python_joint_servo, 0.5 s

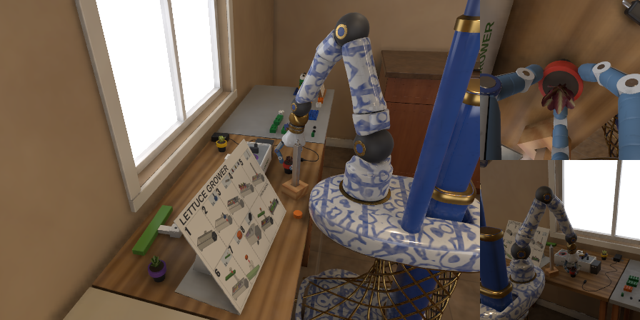R joints 49 20 10 136 4 18 138, 339 -201 47, 14 -1 -99, -99 1 -14, 44, tips 0 -29 146, 26 15 146, -26 16 146. Torso joints 510. Base. Camera 173 949 757, 27 -81 -52, -96 -29 -4
arm.servo_j([0.850, 0.346, 0.183, 2.370, 0.066, 0.319, 2.405])
arm.gripper.move(0.044)
arm.move_thumb(0.000, -0.029, 0.146)
arm.move_index(0.026, 0.015, 0.146)
arm.move_middle(-0.026, 0.016, 0.146)
torso.move(0.510)
base.move(0.000, 0.000, 0.000)

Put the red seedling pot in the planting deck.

arm.servo_j([0.806, 0.255, 0.195, 2.335, 0.066, 0.450, 2.418])
arm.gripper.move(0.030)
arm.move_thumb(0.000, -0.019, 0.142)
arm.move_index(0.014, 0.008, 0.141)
arm.move_middle(-0.013, 0.007, 0.141)
